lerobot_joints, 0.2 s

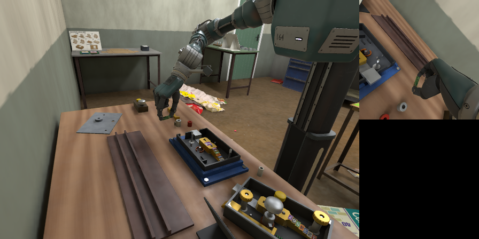R joints 51 59 -83 126 27 -48 48, 435 -83 65, 8 5 -100, 82 57 9, 19, tips 15 24 125, 15 70 126, 7 45 64, -10 42 58, -22 41 52. Torso joints 814. Base. Camera 508 532 361, -17 -88 -45, -98 17 4
{"j1.pos": 51.1, "j2.pos": 59.2, "j3.pos": -83.3, "j4.pos": 126.0, "j5.pos": 27.4, "j6.pos": -47.6, "j7.pos": 47.8, "grip.pos": 19, "thumb_x.pos": 15.2, "thumb_y.pos": 23.7, "thumb_z.pos": 124.8, "index_x.pos": 15.1, "index_y.pos": 70.3, "index_z.pos": 125.5, "middle_x.pos": 6.7, "middle_y.pos": 44.5, "middle_z.pos": 64.4, "ring_x.pos": -10.4, "ring_y.pos": 41.6, "ring_z.pos": 57.6, "little_x.pos": -21.8, "little_y.pos": 41.4, "little_z.pos": 52.1, "t1.pos": 813.8, "forward.pos": 0.0, "left.pos": 0.0, "turn_left.pos": 0.0}

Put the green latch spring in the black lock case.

{"j1.pos": 56.4, "j2.pos": 56.5, "j3.pos": -88.0, "j4.pos": 125.2, "j5.pos": 37.9, "j6.pos": -39.4, "j7.pos": 31.6, "grip.pos": 4, "thumb_x.pos": 15.3, "thumb_y.pos": 32.2, "thumb_z.pos": 122.6, "index_x.pos": 16.1, "index_y.pos": 61.7, "index_z.pos": 123.8, "middle_x.pos": 6.7, "middle_y.pos": 44.1, "middle_z.pos": 64.6, "ring_x.pos": -10.6, "ring_y.pos": 41.7, "ring_z.pos": 57.5, "little_x.pos": -21.4, "little_y.pos": 41.4, "little_z.pos": 52.0, "t1.pos": 813.7, "forward.pos": -0.1, "left.pos": -0.1, "turn_left.pos": 0.0}
